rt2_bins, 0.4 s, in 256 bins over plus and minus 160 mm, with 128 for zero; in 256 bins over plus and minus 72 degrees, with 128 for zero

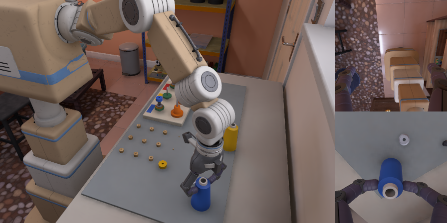R -193 -708 944, 0 0 -100, 79 -61 0, 35, tips 0 -27 130, 0 25 130. L 454 134 1057, 0 0 -100, 0 -100 0, 126, tips 0 75 146, 0 -74 147. Base. Camera -581 -748 1480, 75 27 -60, 34 -94 0

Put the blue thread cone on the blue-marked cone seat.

0 131 129 140 128 128 128 214 128 129 128 128 127 128 128 128 128 128 128 128 0 128 128 128 128 128 128 128 128 128
